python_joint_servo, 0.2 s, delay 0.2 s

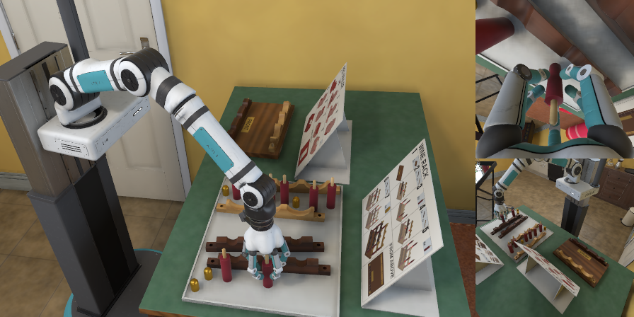R joints 14 63 68 -6 42 -9, 729 -181 73, 10 -10 -99, 100 -1 10, 39, tips 0 -27 147, 26 -9 147, 16 22 147, -16 22 147, -26 -8 147. Torso joints 819. Base. Camera 1023 -928 1043, -34 73 -60, 92 38 -7
arm.servo_j([0.239, 1.100, 1.192, -0.110, 0.734, -0.152])
arm.gripper.move(0.039)
arm.move_thumb(0.000, -0.027, 0.147)
arm.move_index(0.026, -0.009, 0.147)
arm.move_middle(0.016, 0.022, 0.147)
arm.move_ring(-0.016, 0.022, 0.147)
arm.move_little(-0.026, -0.008, 0.147)
torso.move(0.819)
base.move(0.000, 0.000, 0.000)

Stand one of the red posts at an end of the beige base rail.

arm.gripper.move(0.010)
arm.move_thumb(0.000, -0.017, 0.147)
arm.move_index(0.016, -0.005, 0.147)
arm.move_middle(0.010, 0.013, 0.147)
arm.move_ring(-0.012, 0.016, 0.147)
arm.move_little(-0.015, -0.005, 0.147)
